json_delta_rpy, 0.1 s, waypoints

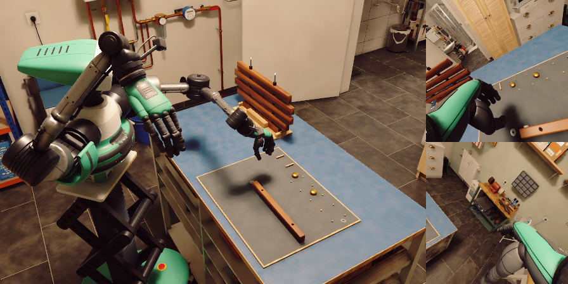R 431 -321 594, 0 0 -100, 88 -48 0, 96, tips 15 -12 123, 21 106 124, 4 106 125, -13 107 122, -28 104 102. L 568 230 155, 9 -6 -99, -58 -81 0, 35, tips 15 -22 124, 21 -72 125, 4 -73 125, -12 -73 122, -28 -75 109. Base. Camera 770 -975 1096, -26 77 -58, 96 29 -5

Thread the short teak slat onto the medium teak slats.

{"right": {"position": {"x": -0.7, "y": -0.1, "z": -0.3}, "rotation": {"roll": 0.2, "pitch": 0.1, "yaw": 0.2}}, "left": {"position": {"x": 15.6, "y": -28.6, "z": -10.5}, "rotation": {"roll": -0.4, "pitch": -0.5, "yaw": 1.0}, "thumb": {"thumb_x": 0.1, "thumb_y": 0.3, "thumb_z": 0.0}, "index": {"index_x": 0.0, "index_y": 0.1, "index_z": 0.0}, "middle": {"middle_x": 0.2, "middle_y": 1.4, "middle_z": -0.3}, "ring": {"ring_x": 0.0, "ring_y": 0.1, "ring_z": 0.0}, "little": {"little_x": 0.1, "little_y": -0.4, "little_z": 0.2}}, "base": {"forward": -0.2, "left": 0.2, "turn_left": 0.0}}
